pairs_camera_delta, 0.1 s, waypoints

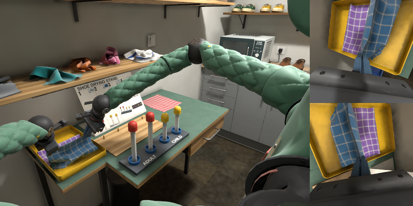R -339 155 985, -51 71 49, -65 -69 32, 3. L -452 206 870, -21 57 79, 65 69 -32, 3. Base. Camera 645, 0 -91 -42

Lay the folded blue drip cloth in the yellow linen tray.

R: position x=-11 y=+7 z=+14 rotation rx=+1.1 ry=-0.3 rz=+0.7 grip=+3 | L: position x=-11 y=+6 z=+14 rotation rx=+1.1 ry=-0.4 rz=+0.7 grip=+3
